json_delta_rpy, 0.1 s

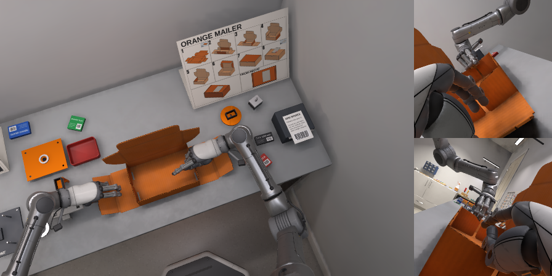R 553 -143 820, -10 60 -80, 10 80 59, 0, tips 27 85 102, 31 119 131, 6 44 69, -11 40 63. L 556 160 823, 0 -42 -91, 1 91 -42, 61, tips 12 -12 134, 26 -90 135, 7 -90 135, -11 -44 71. Base. Camera 241 -99 2099, 30 -11 -95, -34 -94 0

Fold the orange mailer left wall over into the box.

{"left": {"position": {"x": -0.7, "y": -12.7, "z": 7.1}}}
